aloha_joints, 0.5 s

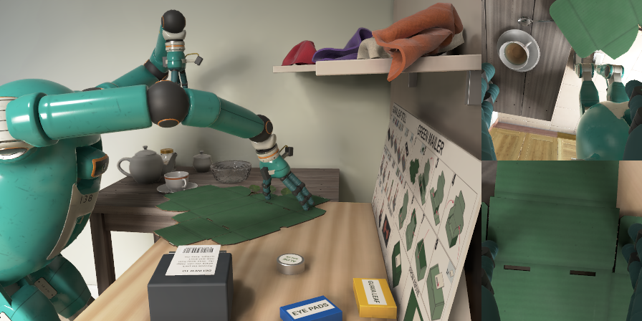R joints 122 25 -103 59 -76 47 -78, 664 82 831, 32 28 -91, 73 -68 5, 126, tips 0 -75 145, 12 74 147, -12 71 147. L joints 116 94 -43 121 -52 115 -23, 339 278 1110, 0 0 -100, 0 -100 0, 126, tips 0 75 145, 12 -74 147, -12 -74 147. Torso joints 394. Base. Camera 595 -1070 1192, -5 98 -21, 100 4 -4
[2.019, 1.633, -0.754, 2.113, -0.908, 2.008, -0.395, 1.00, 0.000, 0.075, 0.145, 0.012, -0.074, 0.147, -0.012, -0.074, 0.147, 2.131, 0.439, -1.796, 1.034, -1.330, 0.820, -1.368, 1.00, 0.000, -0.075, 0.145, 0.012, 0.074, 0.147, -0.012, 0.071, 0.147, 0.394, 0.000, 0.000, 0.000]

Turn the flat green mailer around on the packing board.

[2.019, 1.632, -0.755, 2.110, -0.910, 2.009, -0.398, 1.00, 0.000, 0.075, 0.145, 0.012, -0.074, 0.147, -0.012, -0.074, 0.147, 2.059, 0.415, -1.669, 0.997, -1.249, 0.882, -1.806, 1.00, 0.000, -0.076, 0.145, 0.012, 0.074, 0.147, -0.012, 0.062, 0.150, 0.393, 0.000, 0.000, 0.000]
